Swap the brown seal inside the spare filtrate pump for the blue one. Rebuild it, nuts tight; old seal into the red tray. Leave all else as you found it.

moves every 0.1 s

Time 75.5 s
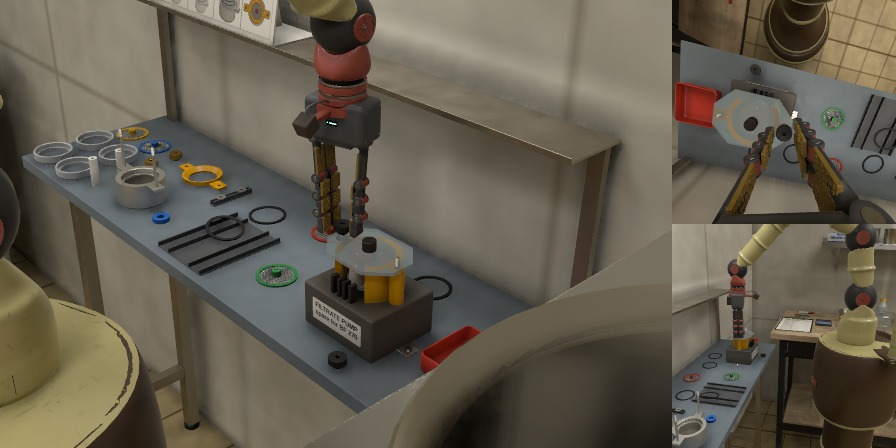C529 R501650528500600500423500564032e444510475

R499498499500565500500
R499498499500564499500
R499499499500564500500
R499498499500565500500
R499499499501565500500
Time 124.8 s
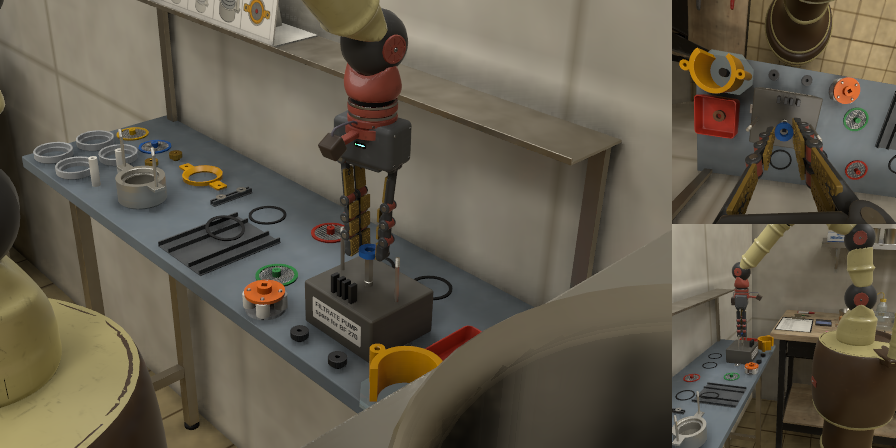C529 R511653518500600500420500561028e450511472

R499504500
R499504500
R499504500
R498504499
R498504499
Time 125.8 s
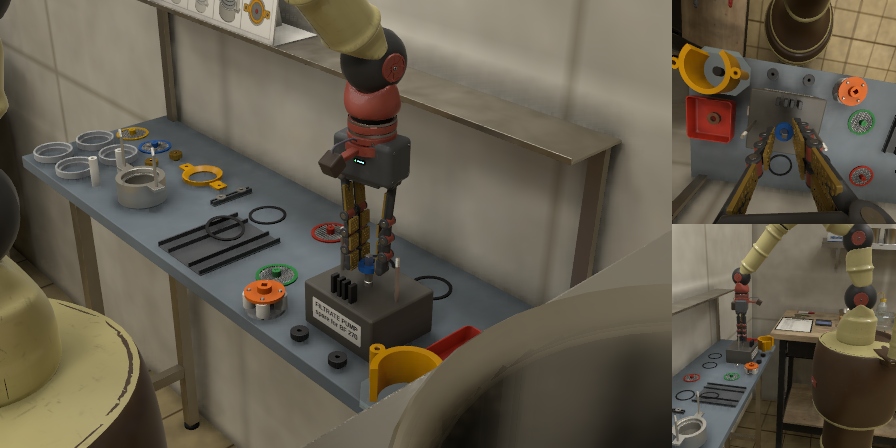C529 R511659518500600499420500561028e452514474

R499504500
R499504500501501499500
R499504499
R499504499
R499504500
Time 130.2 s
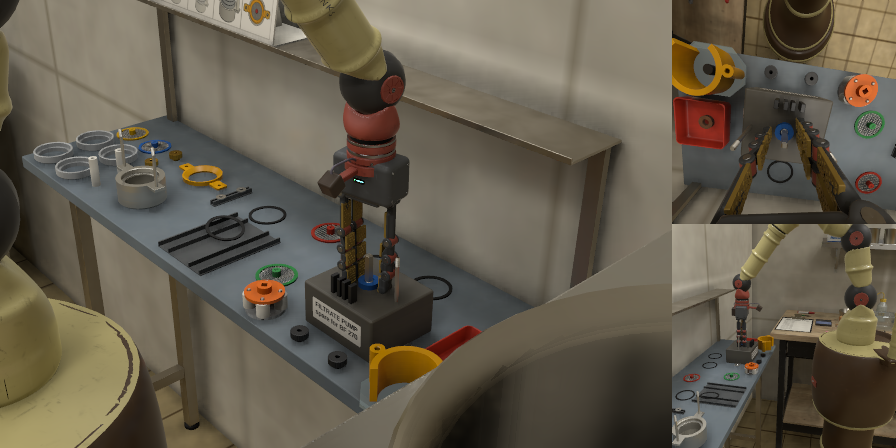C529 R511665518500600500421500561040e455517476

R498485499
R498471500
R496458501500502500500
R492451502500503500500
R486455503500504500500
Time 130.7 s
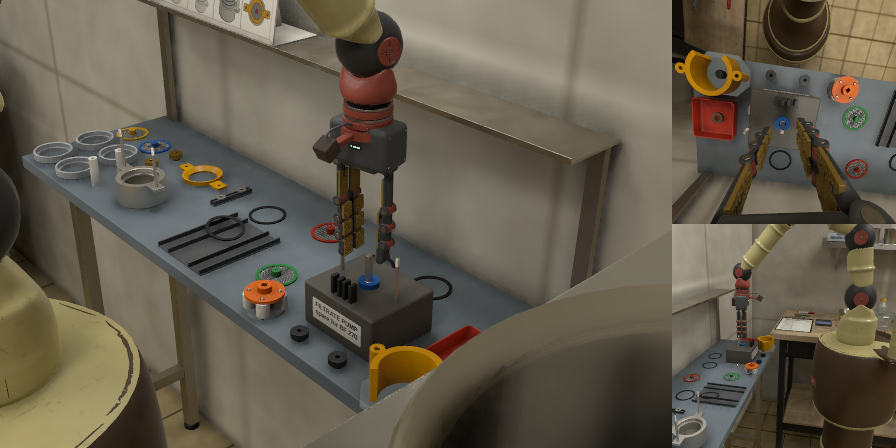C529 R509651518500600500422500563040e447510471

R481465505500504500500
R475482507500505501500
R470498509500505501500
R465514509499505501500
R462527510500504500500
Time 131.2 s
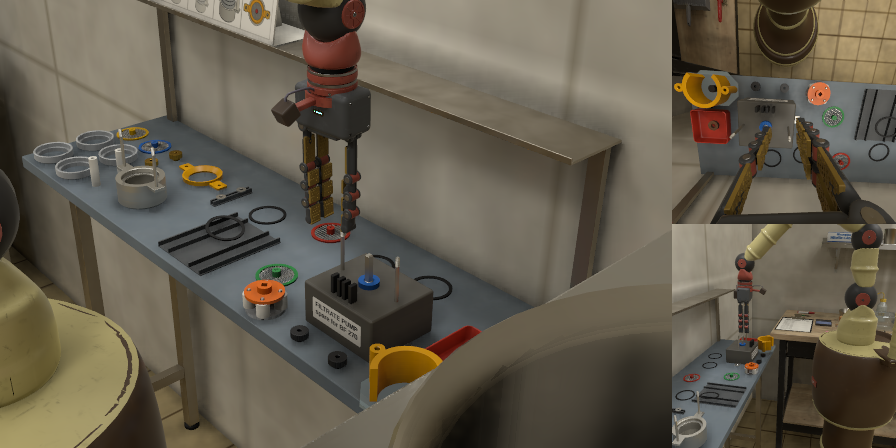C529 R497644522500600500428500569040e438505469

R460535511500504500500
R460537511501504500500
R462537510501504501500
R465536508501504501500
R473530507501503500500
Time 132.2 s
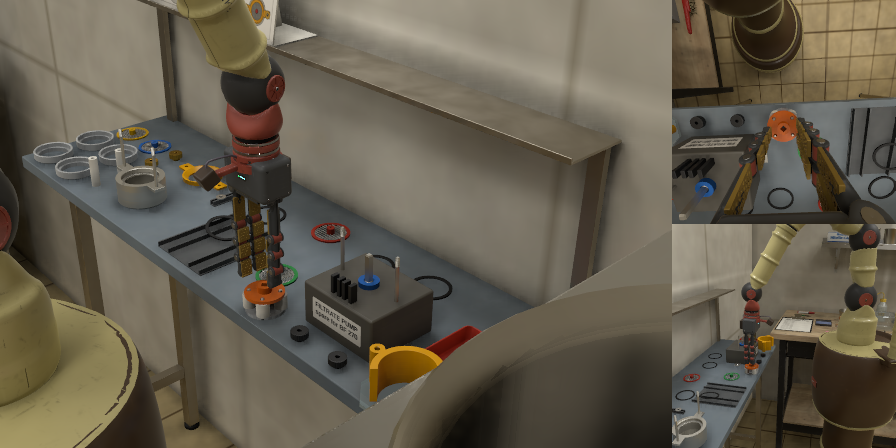C529 R473670529500600500435500576040e437513481

hold
hold
hold
R500498498
hold
hold
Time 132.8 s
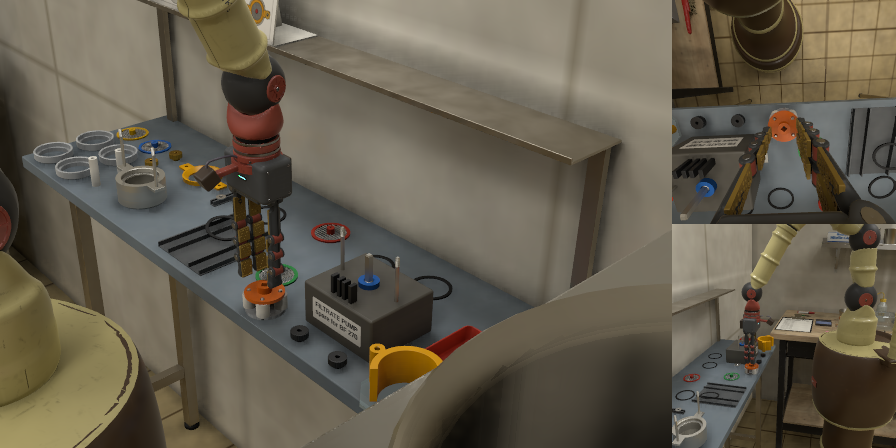C529 R473670529500600500435500576040e437513481

R500499499
hold
R500499499500500500532
hold
hold
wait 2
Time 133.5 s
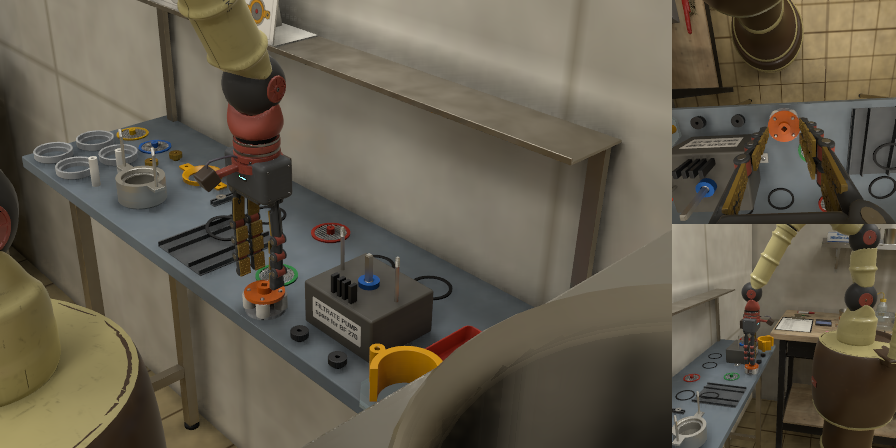C529 R473670529500600500435500576053e437513481

hold
hold
hold
hold
R500503499
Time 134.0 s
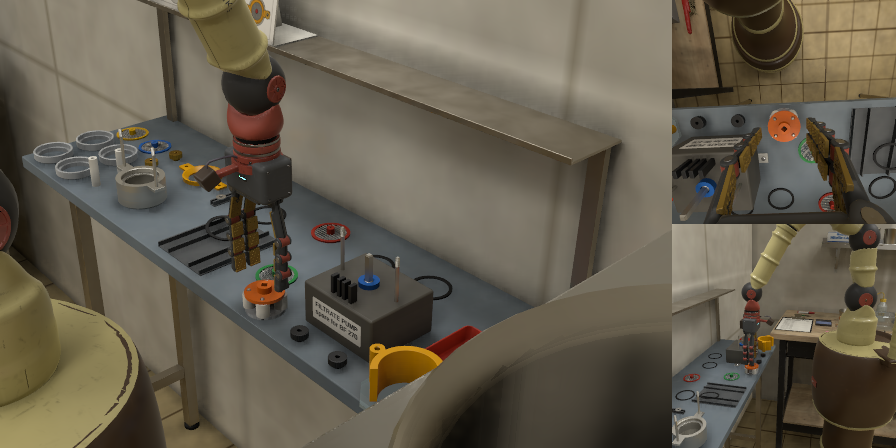C529 R473670529500600500435500576072e437513481

R501510499500499500500
R501520499
R501528500
R500527499
R499520499
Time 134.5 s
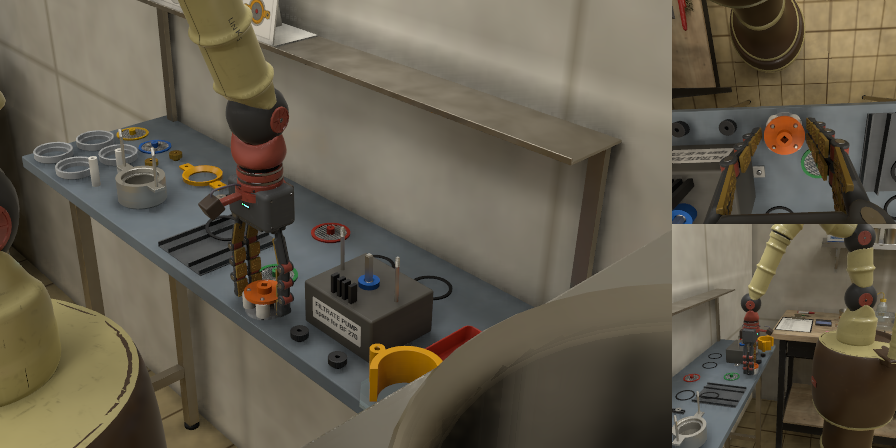C529 R473681529500600500434500575072e442520487

R500509499
hold
hold
hold
R500499499
R500499499500500500482
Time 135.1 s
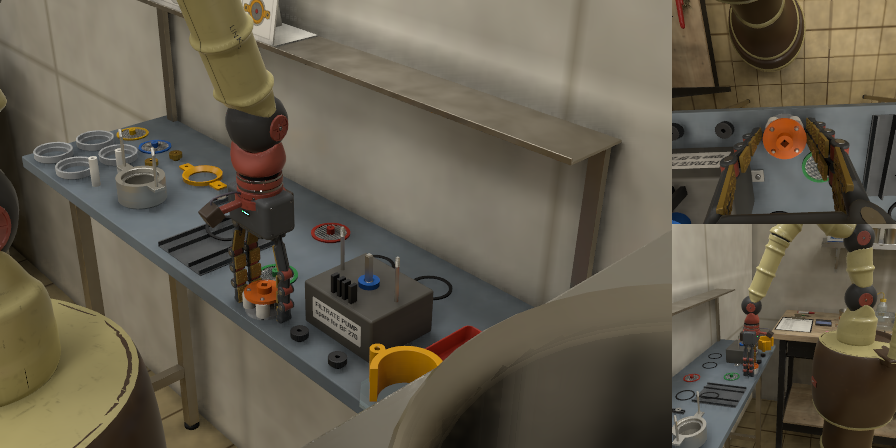C529 R473683529500600500434500575072e443521489

hold
R499498500
hold
hold
R500499499
hold
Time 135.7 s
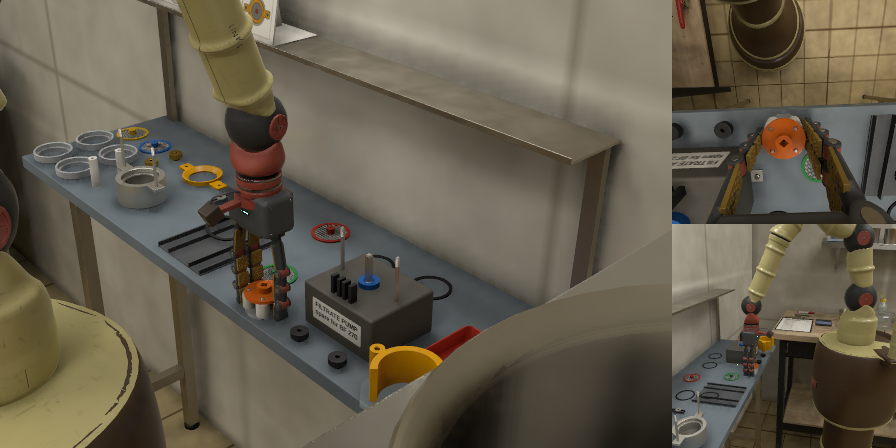C529 R473683529500600500434500575059e443521489

hold
R500498498
R500492498
R500483499500502500500
R502469499500506500500
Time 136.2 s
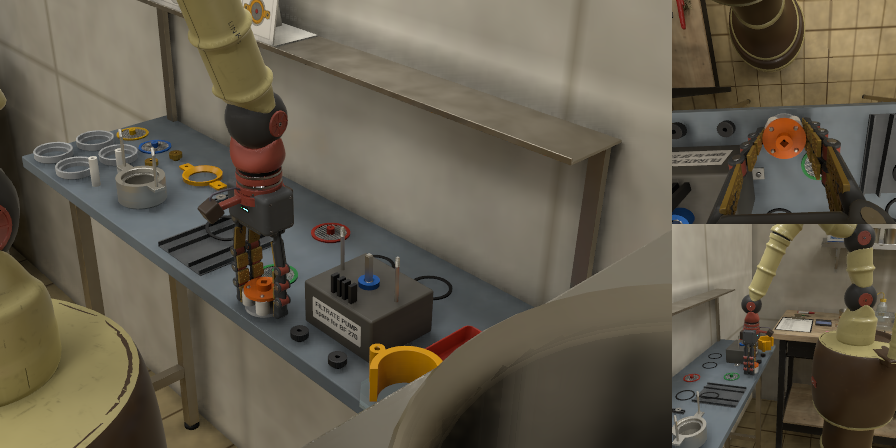C529 R473680529500600500435500576059e442520487

R503457498500510500500
R506449497500513500500
R509446496500516500500
R515448494500517501500
R521452493499518501500
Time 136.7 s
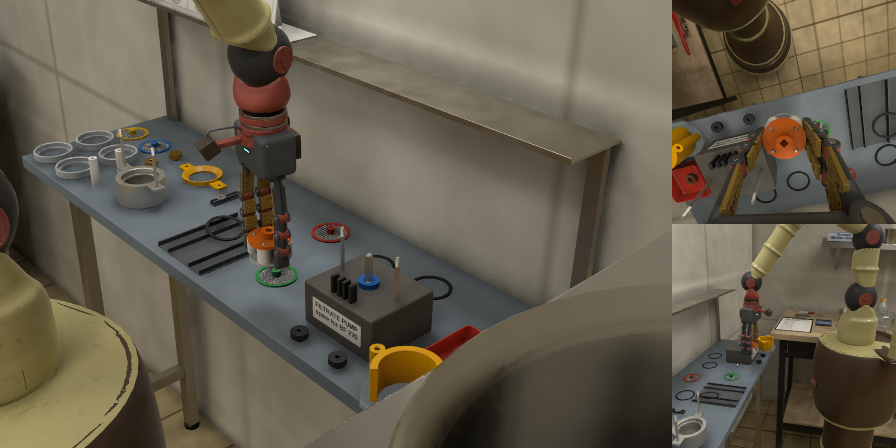C529 R476660528501600501451500587059e434508474

R528459491499518501500
R534466489499518500500
R541476487500517500500
R546484486500517499500
R548493485499517499500
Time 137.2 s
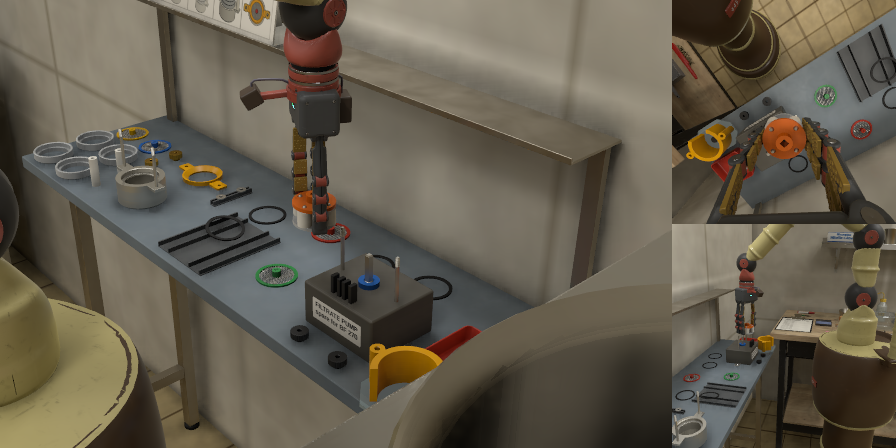C529 R492643523499600501479499598059e437504468

R544502485499517499500
R535514488500515499500
R524521492500512499500
R512522496500507499500
R504517498
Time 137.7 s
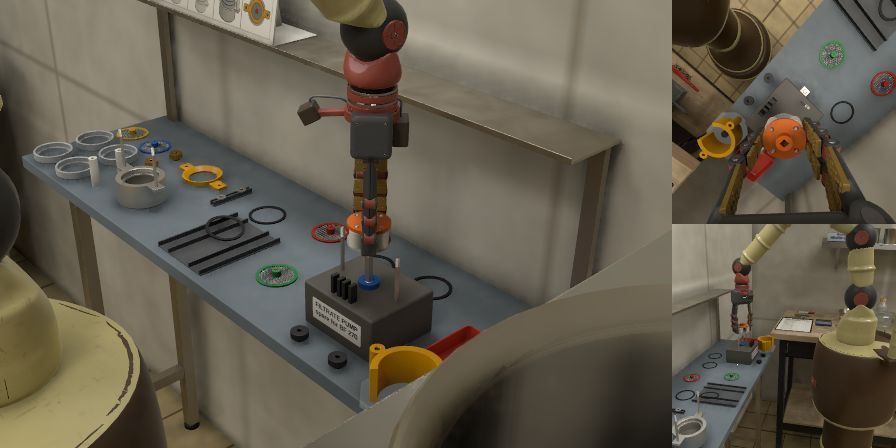C529 R511650518499600500505500600059e448510471

hold
R498501499
R498498500
hold
hold
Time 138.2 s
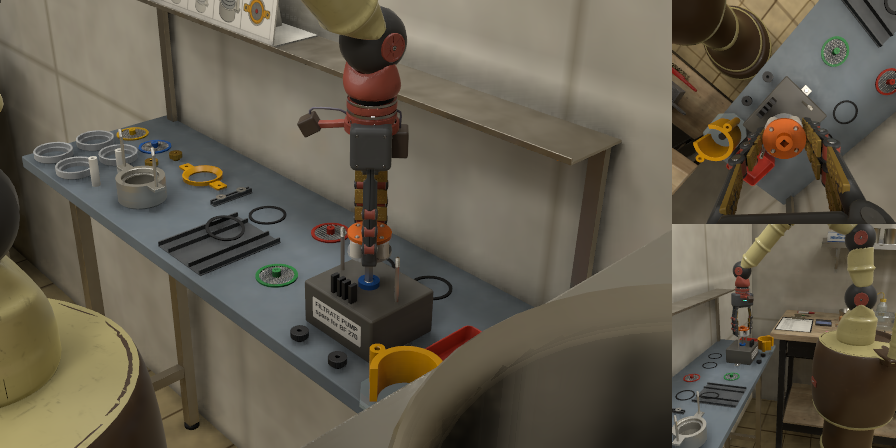C529 R511652518500600500506500600059e449511471

hold
hold
R498498499
hold
R498498500
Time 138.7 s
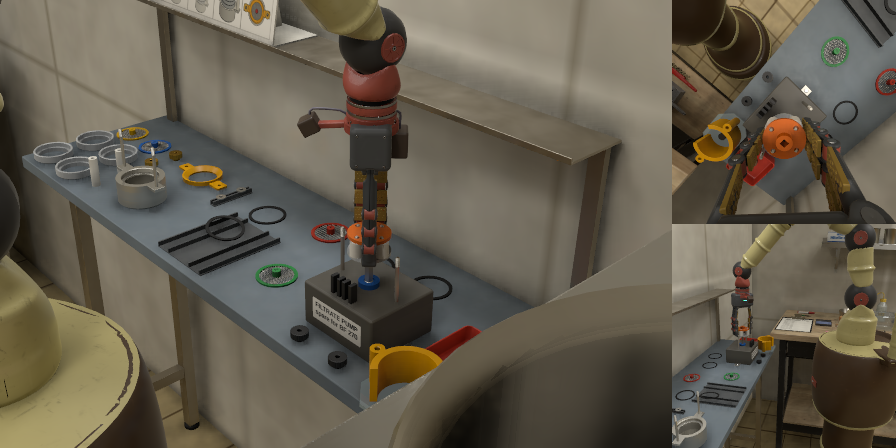C529 R511652518500600500505500600059e449511471

hold
hold
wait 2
R499499499500501500500
hold
R499500499
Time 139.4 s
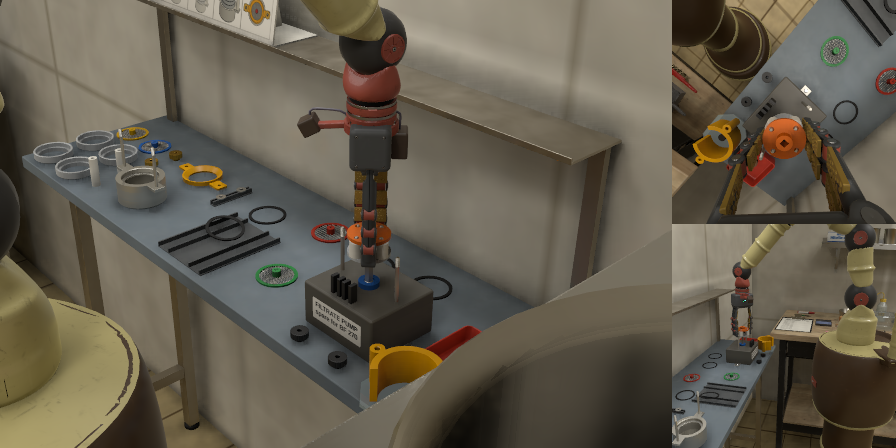C529 R510653518500600500506500600059e449511472

R499501499
R499502499
R499503499
R499503500
R499504500
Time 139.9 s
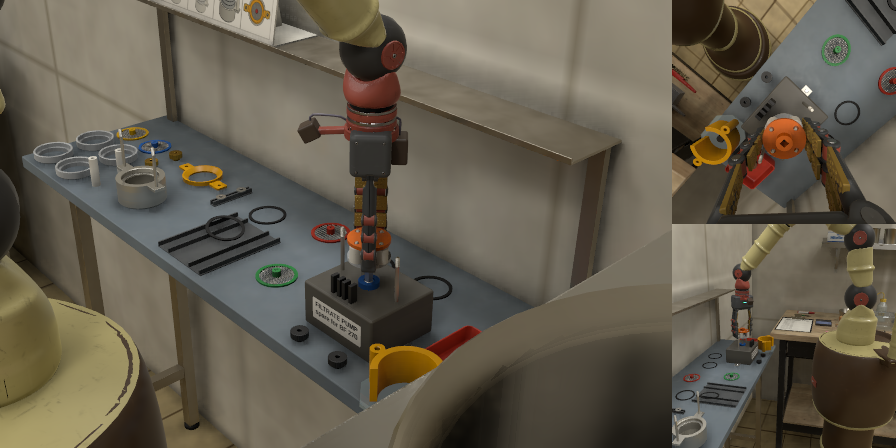C529 R510655518500600500506500600059e450512472

R499503499
R499503499
R498503499
R498504499
R499504499
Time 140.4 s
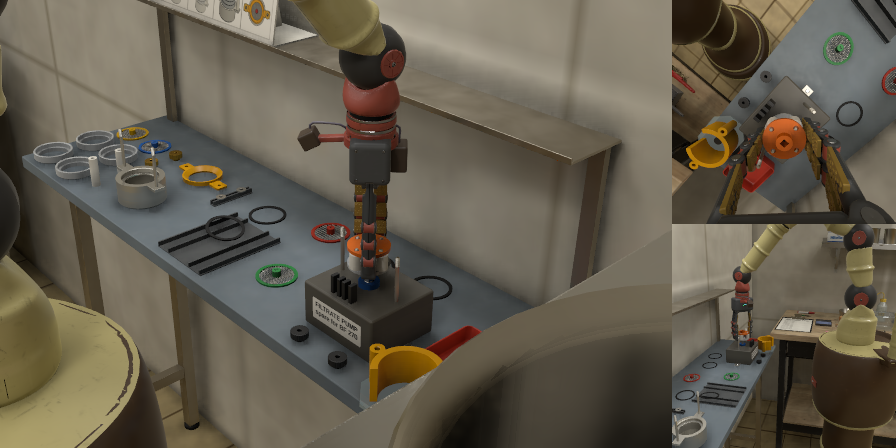C529 R510657518500600500506500600059e451513473

R499504499
R499503500
R499503500
R499503500
R499504499
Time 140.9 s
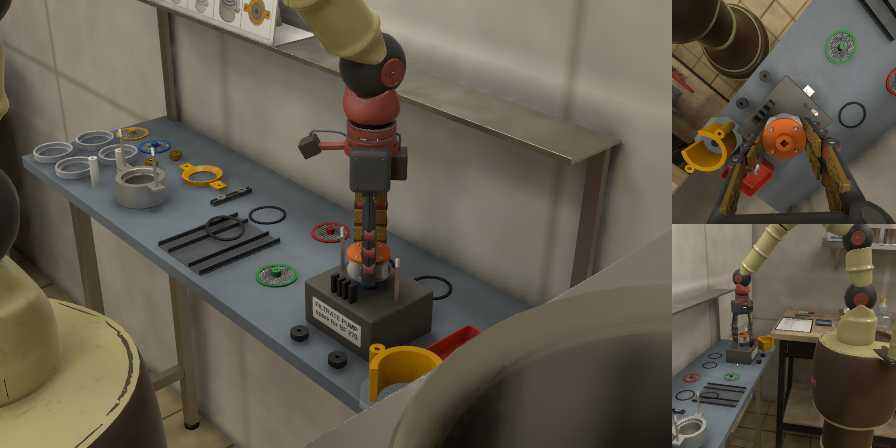C529 R511660518500600500506500600059e452514474

R499503499
R499503499
R499503500
R499504500
R499503500
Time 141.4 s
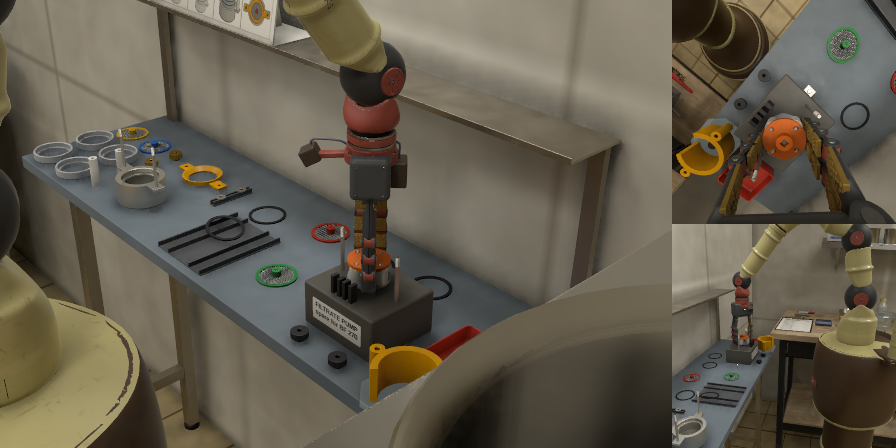C529 R511663518500600500506500600059e454516475

R499502499
hold
hold
R498500499500501500540
R498500499500501500540
R498500499500501500540
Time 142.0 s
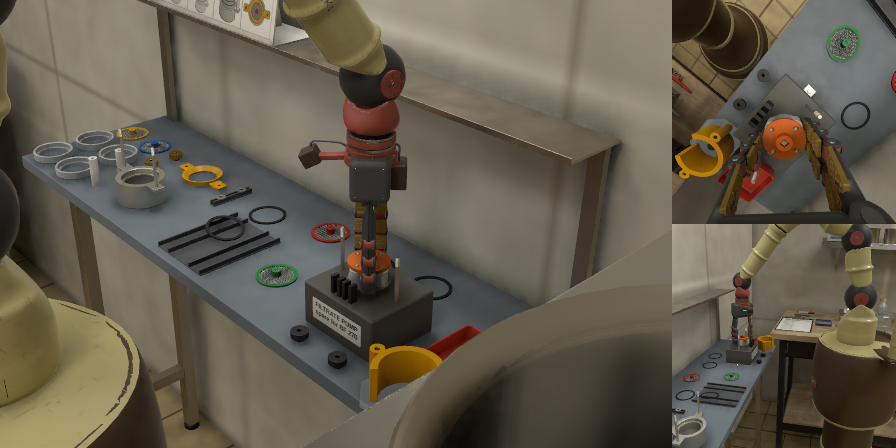C529 R510664518500600500507500600060e454516475

R498500499500500500540
R499498500500500500540
R499497499500500500538
R499493499
R499488499
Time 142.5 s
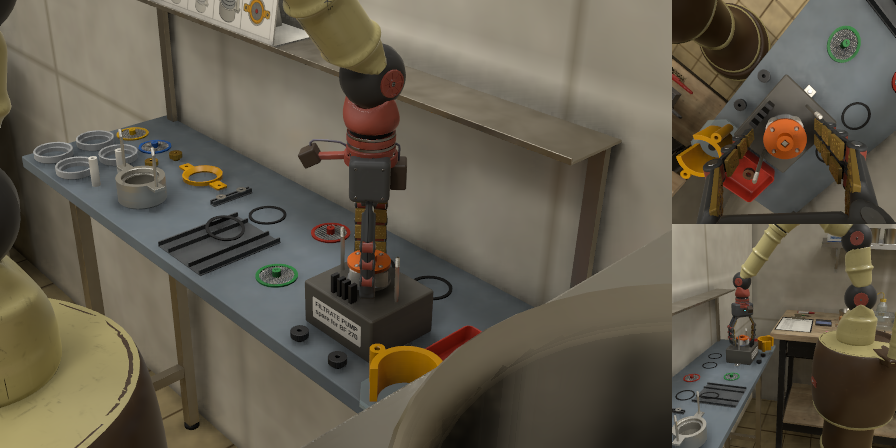C529 R510663518500600500507500600100e454516475

R499481500
R499476499
R500469494
R502466487
R505470474500499500500
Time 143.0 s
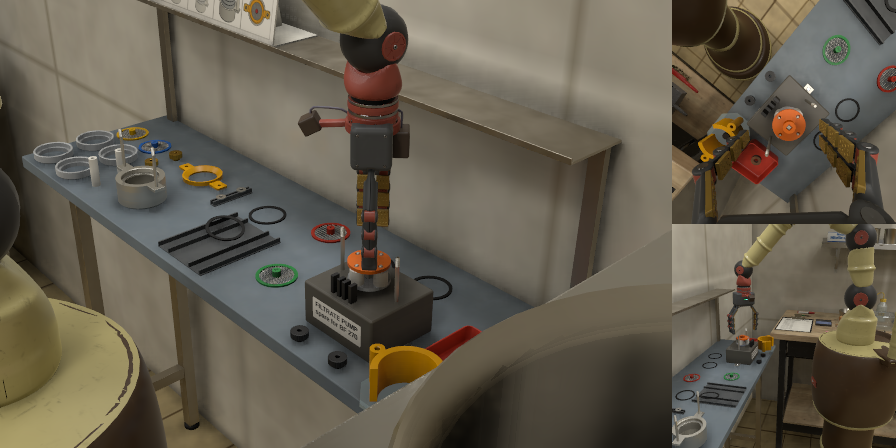C529 R511650515500600501507499600108e448510470

R508478462500498500500
R511488452499498500500
R513495448499498500500
R513504446499498500500
R512510448499498500500
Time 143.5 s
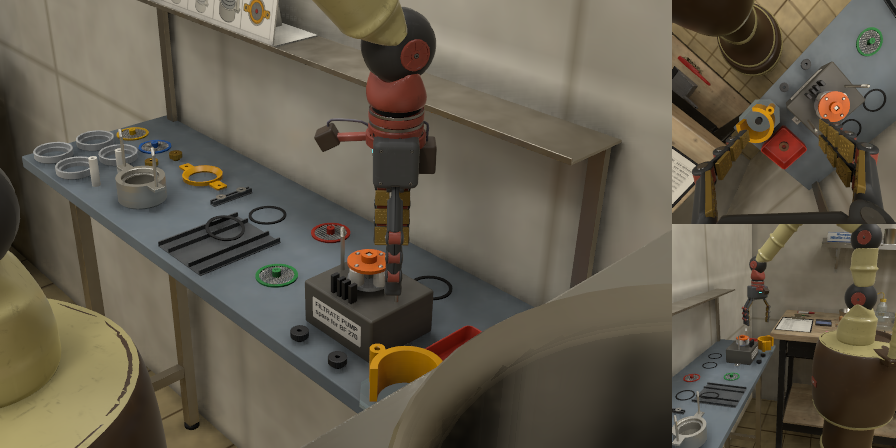C529 R517647491500600501503499600108e446506459

R510518454499497500500
R508525462
R505533472499498500500
R503537481499498500500
R501531490499498499500
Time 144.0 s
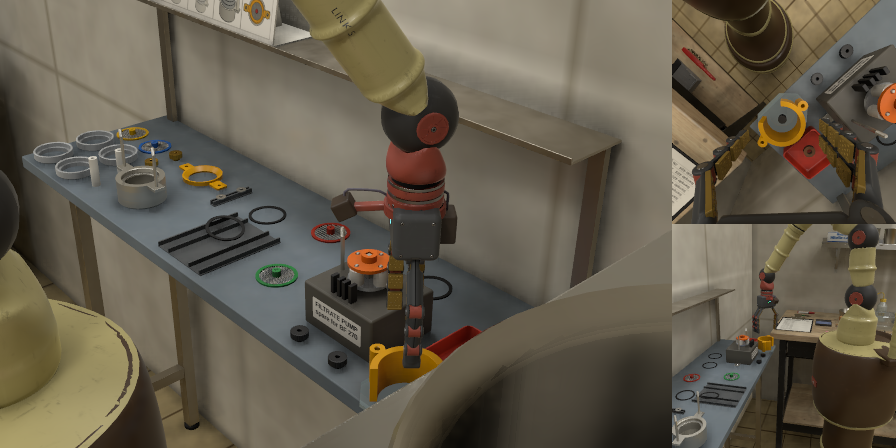C529 R521662475499600501500499600108e455511455

R500522496
R499509499
hold
hold
hold
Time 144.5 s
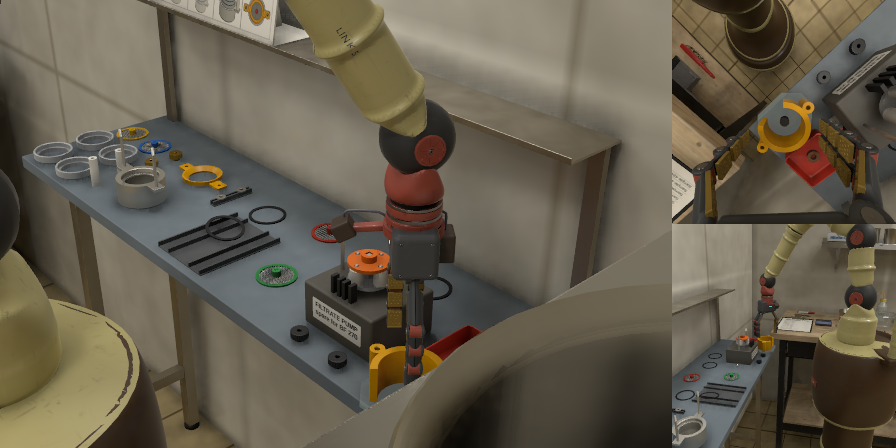C529 R521666475500600500499500600108e459514456

hold
R499504500
R499510500
R499518500
R499521500
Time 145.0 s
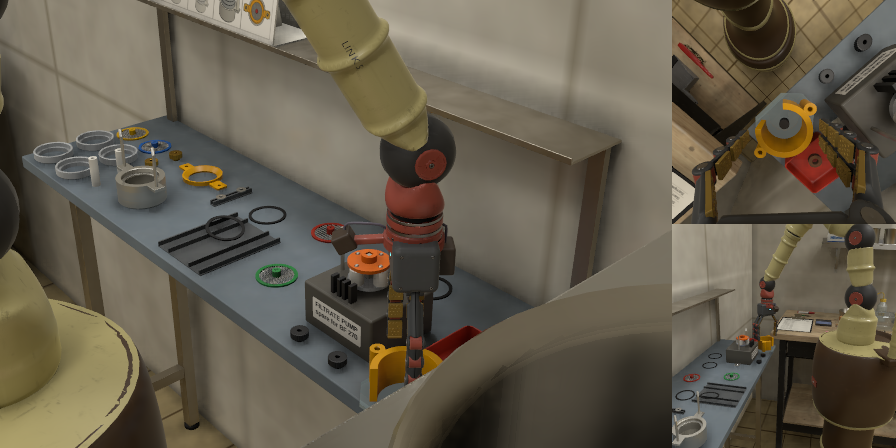C529 R521671475500600500499500600108e461516457

R499518499
R499511499
R499504499
hold
hold
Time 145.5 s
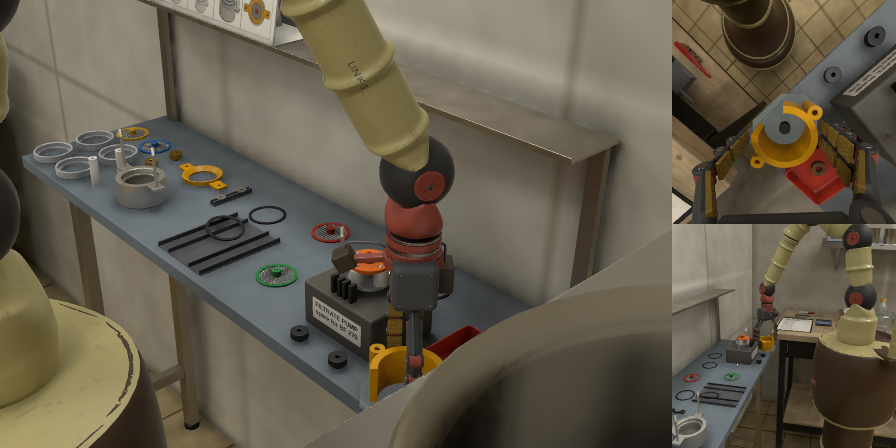C529 R521676475500600500499500600108e465519457

R499498500500500500480
hold
R499498500
hold
hold
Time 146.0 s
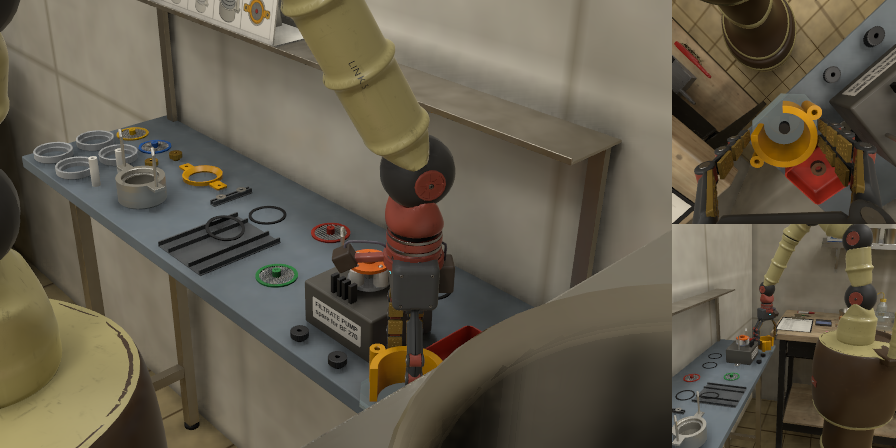C529 R521676475500600500499500600102e465519458

hold
hold
hold
R499496500
R499488500
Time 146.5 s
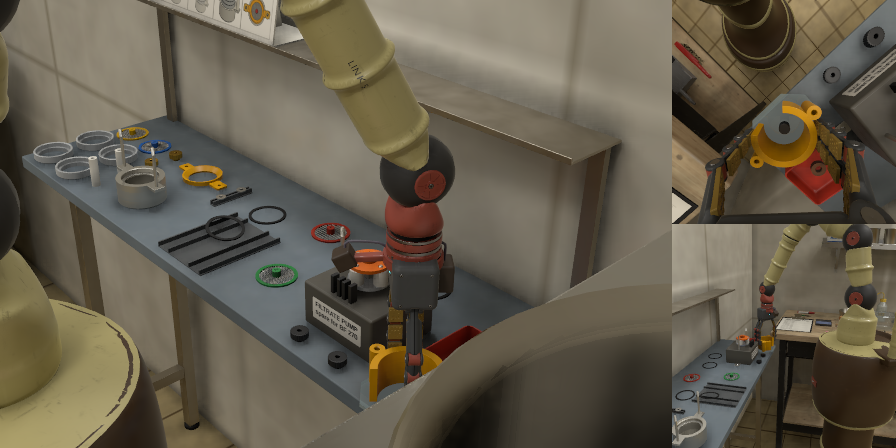C529 R521675475500600500499500600092e465519458

R499476500
R498461501
R497451504
R496445510
R495445517
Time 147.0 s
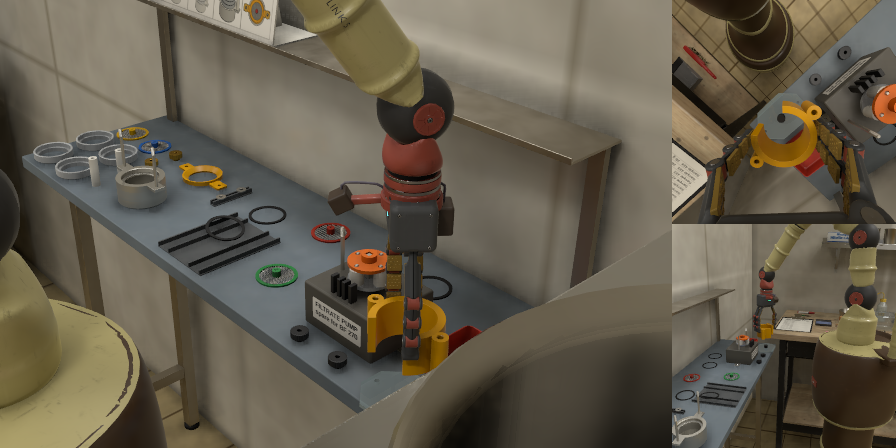C529 R520655478500600500499500600092e454510455

R493450527
R490457535
R488466543
R487472549
R486480553
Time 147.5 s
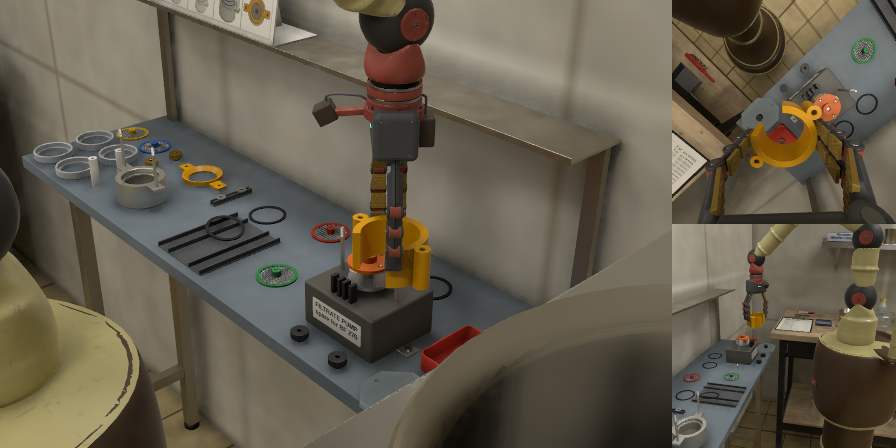C529 R516639495500600499499501600092e443504458

R486486554
R486495550
R488503542
R491510527
R496512512
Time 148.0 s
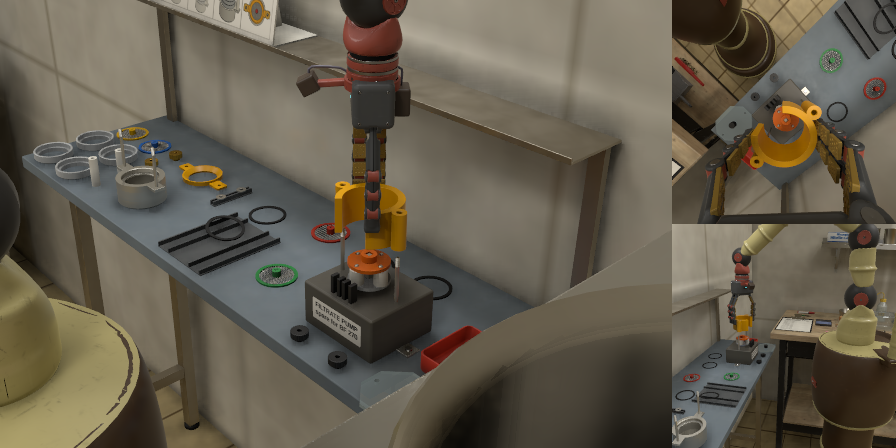C529 R511638517500600499499501600092e443505467

R498508503
hold
R499498499
hold
R499498500
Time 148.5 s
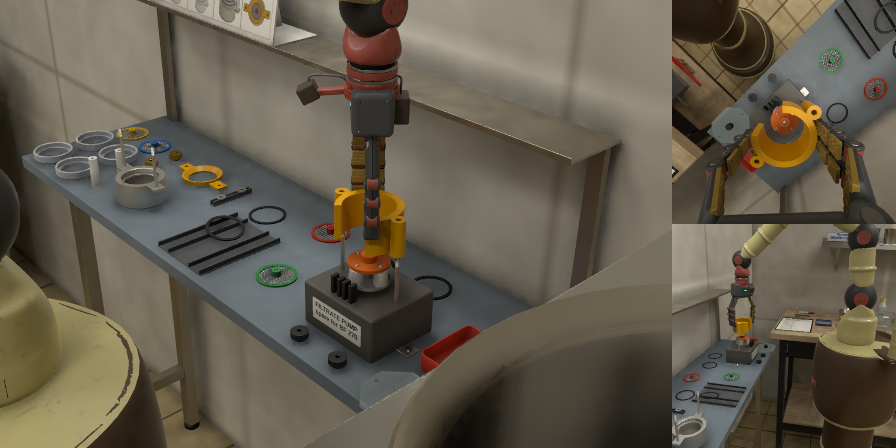C529 R510641518500600500499500600092e444506468

hold
R499498500
R498499499
R498500499
R499500500
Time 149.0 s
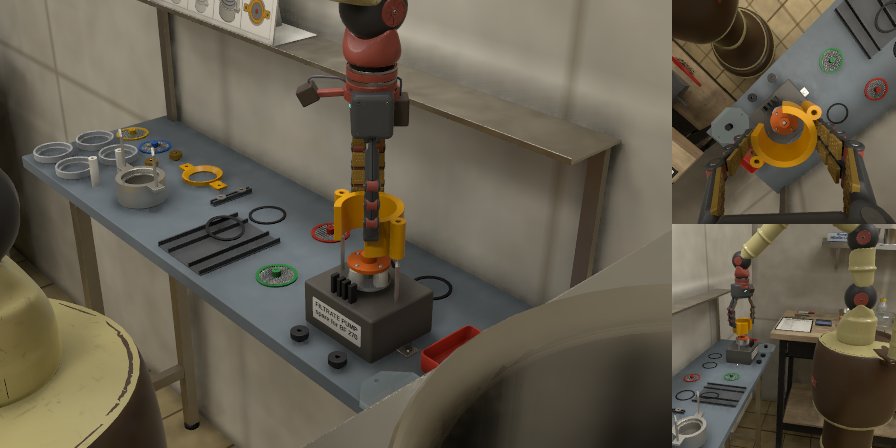C529 R510642518500600500499500600092e444507468

R499501500
R499502500
R499503499
R499503499
R499503499
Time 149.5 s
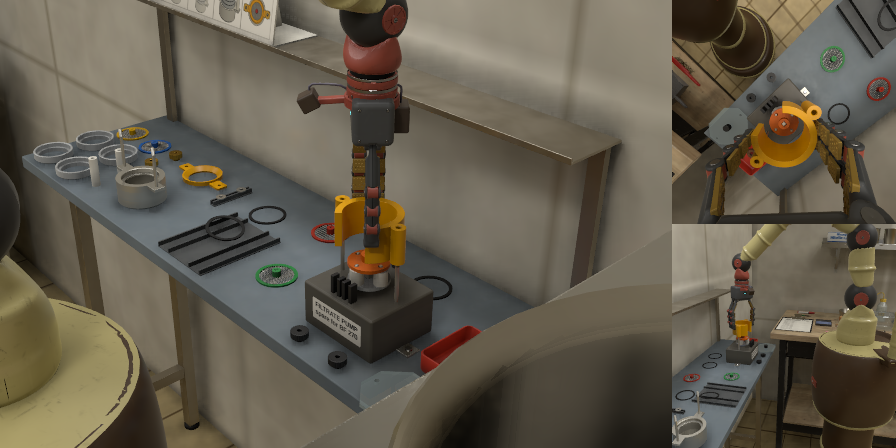C529 R510644518500600500499500600092e445508469

R498502499
R498503499
R499503500
R499503500
R499503499
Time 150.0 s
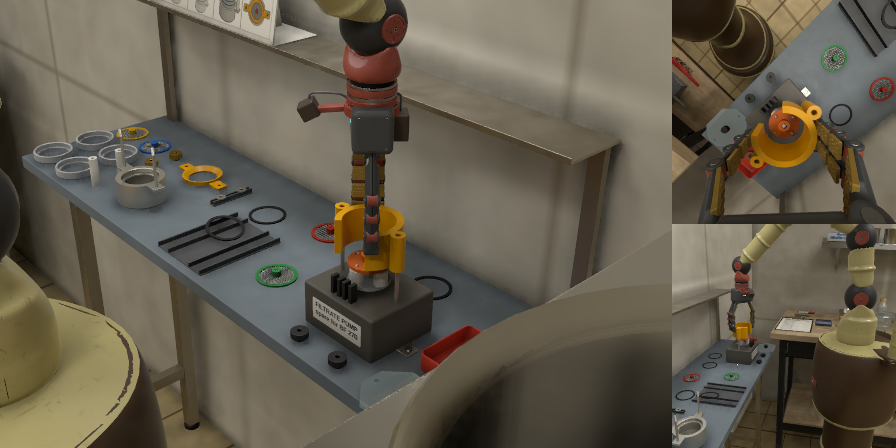C529 R510647518500600500499500600092e447509470

R499503499
R499503499
R498503500
R498503500
R499503500
